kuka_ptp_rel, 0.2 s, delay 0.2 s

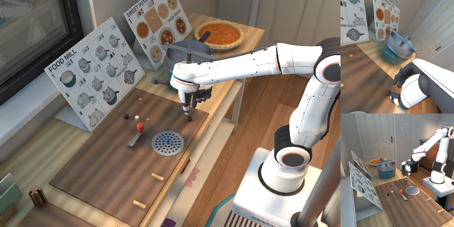R joints -16 -10 122 -66 91 81, 462 -29 86, 0 -1 -100, 17 -99 1, 26, tips 21 43 177, 33 90 178, 9 91 178, -14 57 93, -30 55 84. Torso joints 368. Camera 67 851 999, 34 -63 -70, -88 -47 -1

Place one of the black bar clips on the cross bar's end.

PTP_REL {A1 -0.21, A2 -0.05, A3 0.16, A4 -0.12, A5 -0.21, A6 0.62}
GRIP(25.3)
